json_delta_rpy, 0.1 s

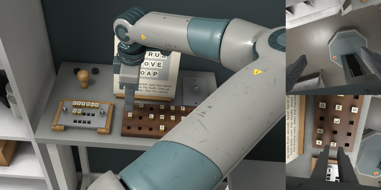R 570 -221 980, 0 1 -100, -99 -13 0, 19. L 331 161 1233, 0 0 -100, 0 -100 0, 128. Camera 6 -332 1611, 69 9 -72, 19 -98 6

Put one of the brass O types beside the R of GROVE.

{"right": {"position": {"x": 3.1, "y": -23.3, "z": -0.1}, "rotation": {"roll": 0.2, "pitch": -0.4, "yaw": 0.5}}}
